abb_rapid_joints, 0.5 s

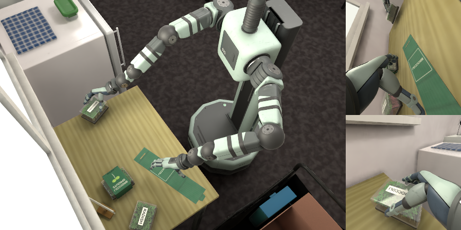R joints 95 -10 14 40 20 7 63, 784 -80 81, 60 50 -63, 64 -77 -1, 81, tips 13 -11 103, 17 83 106, 4 83 105, -11 83 103. L joints 115 64 40 97 20 1 -106, 556 354 52, 23 21 -95, -74 67 -4, 81, tips 12 31 88, 18 -110 90, 3 -110 91, -11 -111 88. Torso joints 682. Base. Camera 701 790 1297, -18 -48 -86, -94 35 0
T_ROB_R: MoveAbsJ [94.8,-9.7,14.4,40.2,19.9,7.4,62.7], vmax, fine, tool0;
T_ROB_R: g_MoveTo 80.6;
T_ROB_R: Set_thumb [12.7,-11.0,103.0];
T_ROB_R: Set_index [17.4,83.1,106.1];
T_ROB_R: Set_middle [3.5,82.7,105.2];
T_ROB_R: Set_ring [-10.6,83.3,102.6];
T_ROB_L: MoveAbsJ [115.2,64.0,39.7,97.0,19.6,0.9,-105.5], vmax, fine, tool0;
T_ROB_L: g_MoveTo 80.6;
T_ROB_L: Set_thumb [12.3,31.4,88.4];
T_ROB_L: Set_index [17.7,-110.3,89.8];
T_ROB_L: Set_middle [3.2,-110.5,90.6];
T_ROB_L: Set_ring [-10.8,-111.2,87.5];
Set_torso [681.5];
Set_base [0.0,0.0,0.0];

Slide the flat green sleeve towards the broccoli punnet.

T_ROB_R: MoveAbsJ [94.9,-9.6,14.4,40.4,19.9,7.5,62.7], vmax, fine, tool0;
T_ROB_R: g_MoveTo 66.4;
T_ROB_R: Set_thumb [12.7,1.2,106.1];
T_ROB_R: Set_index [17.6,77.1,107.9];
T_ROB_R: Set_middle [3.4,77.4,105.5];
T_ROB_R: Set_ring [-10.5,82.4,102.5];
T_ROB_L: MoveAbsJ [111.1,61.8,38.2,95.0,15.3,2.3,-108.1], vmax, fine, tool0;
T_ROB_L: Set_thumb [12.1,30.7,89.1];
T_ROB_L: Set_index [17.7,-110.0,89.9];
T_ROB_L: Set_middle [3.3,-110.6,90.4];
T_ROB_L: Set_ring [-10.6,-110.9,88.0];
Set_base [-0.1,0.0,0.0];
